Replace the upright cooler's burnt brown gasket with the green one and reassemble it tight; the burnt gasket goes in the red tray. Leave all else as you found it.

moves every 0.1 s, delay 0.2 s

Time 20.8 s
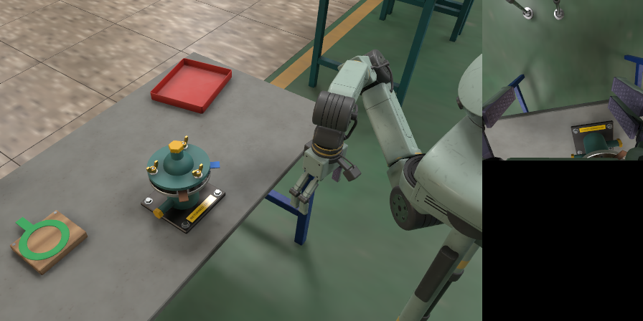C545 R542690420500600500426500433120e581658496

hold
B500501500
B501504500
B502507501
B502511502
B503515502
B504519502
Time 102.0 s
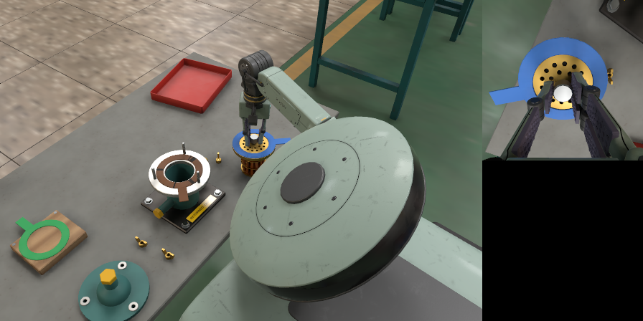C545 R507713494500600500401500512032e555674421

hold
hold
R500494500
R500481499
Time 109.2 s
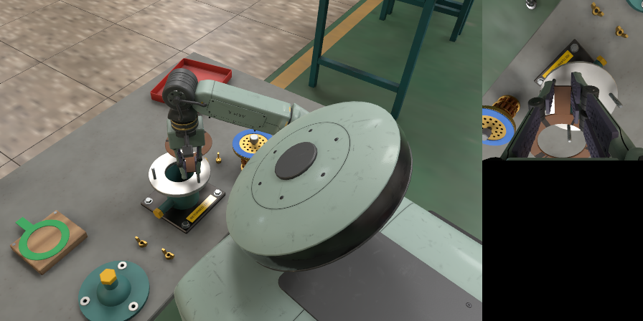C545 R468697457500600500400500490023e552666440

B552469437
B549471441
B544475447
B538479455
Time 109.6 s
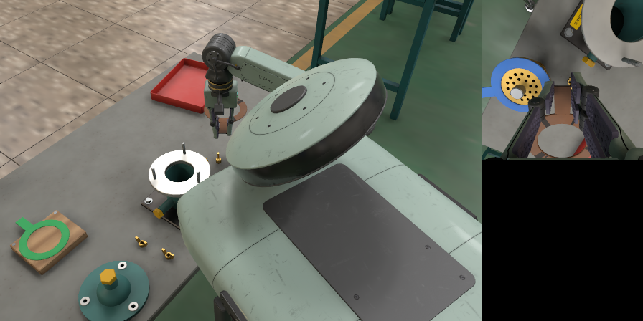C545 R493698499500600499401500511023e570667462

B527485468
B515492482
hold
hold
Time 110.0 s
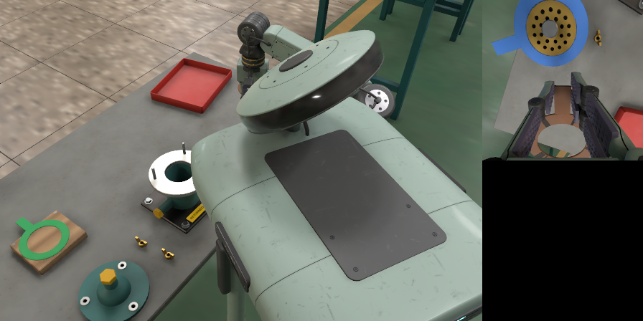C545 R509698517500600499402500521023e581667473

hold
hold
hold
hold
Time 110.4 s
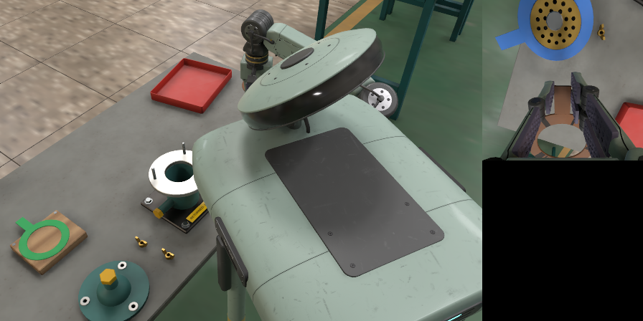C545 R509697517500600500402500522023e581666472

R492504509
R483510520
R473516530500499500500
R466519538501499500500
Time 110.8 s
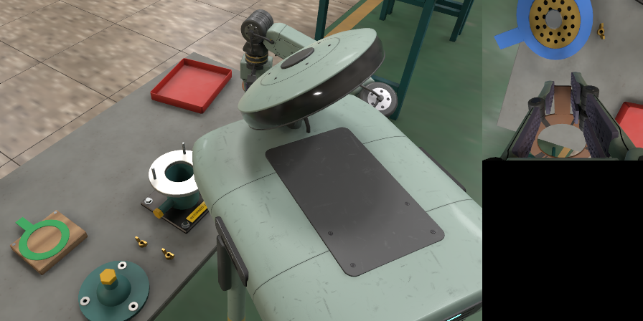C545 R507699519500600499402500522023e578667476

R462521543501499500500
R461522544
R462522543502499500500
R461522544502498500500
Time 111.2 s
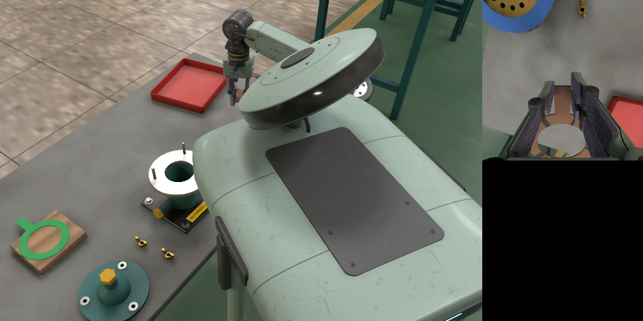C545 R492707536500600498402501520023e563669492

R461522544
R462522543502499501500
R462522543502499501500
R462522544501499500500
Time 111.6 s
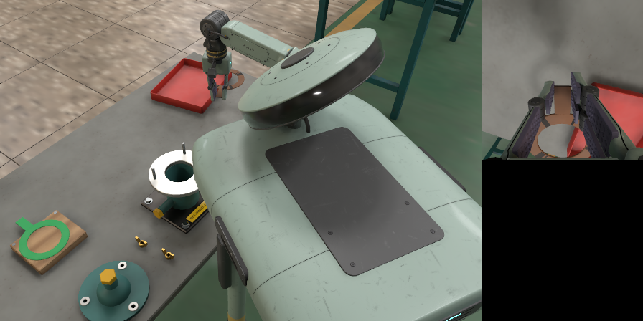C545 R475717556501600499402501519023e542674504

R463521542501499500500
R465519540
R473514530502499500500
R481510521
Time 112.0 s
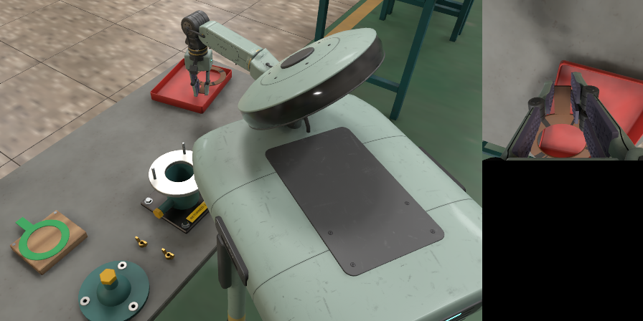C545 R459726574500600498401501517023e516680510

R491505511
hold
R501500501
hold
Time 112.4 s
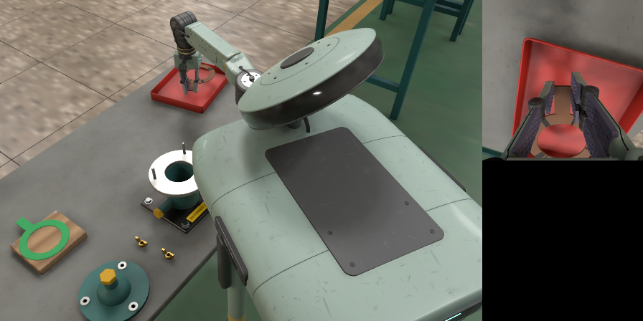C545 R453730582501600500401501516023e505682510

hold
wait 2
R500500499
hold
hold
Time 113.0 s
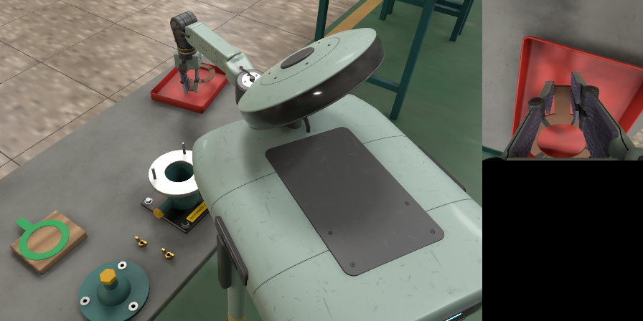C545 R453730582501600500401501516023e505682510

hold
R500502502
R501505503
R501506502
R500507501
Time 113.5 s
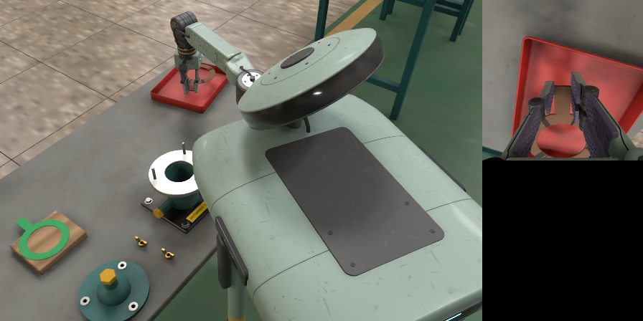C545 R453731582500600500401500516023e505683510

R500510501
R500515500
R500516500
R500515500
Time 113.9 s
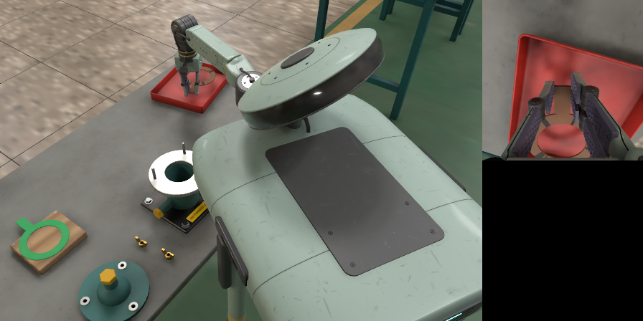C545 R453736583501600500401501516023e506685511

R500512500
R500508500
R500504500
hold
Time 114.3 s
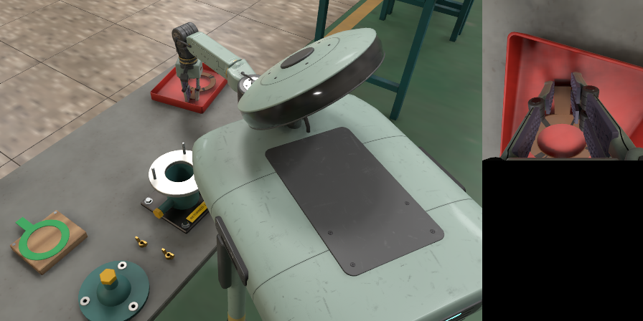C545 R453741583501600500401501516023e507688511

hold
R501500500500500500517
hold
hold
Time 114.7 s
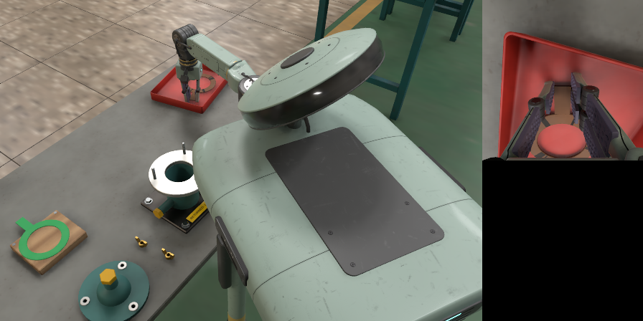C545 R453741583500600500401500516024e507688511

hold
hold
hold
R500498500
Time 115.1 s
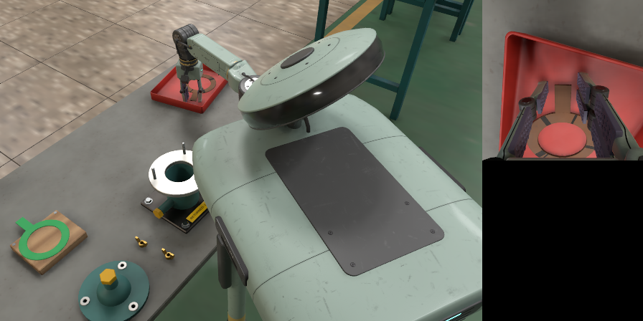C545 R453741583500600500401500516040e507688511

R500488500
R500476500
R501466497
R503465491
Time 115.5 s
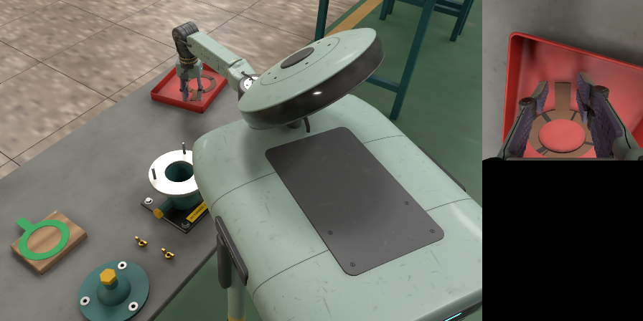C545 R453736583500600500401500516040e506685511

R508479479
R513497468
R514510467
R511513473
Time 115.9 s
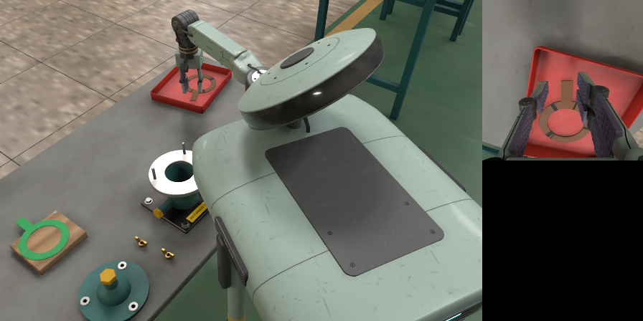C545 R456727574501600501401501516040e518680510

R505510484
R501504494
hold
hold
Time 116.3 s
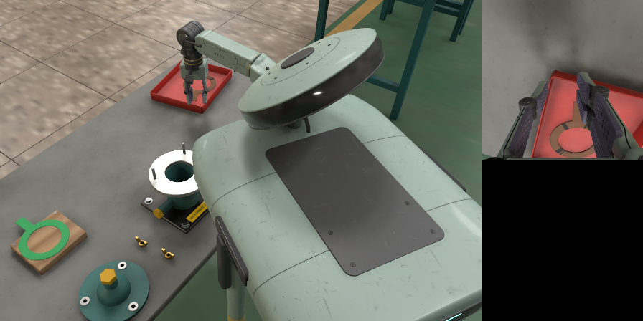C545 R459731567501600500401500516040e528681509

B499501500
B496504501
B489510503
B481517505
B474523507
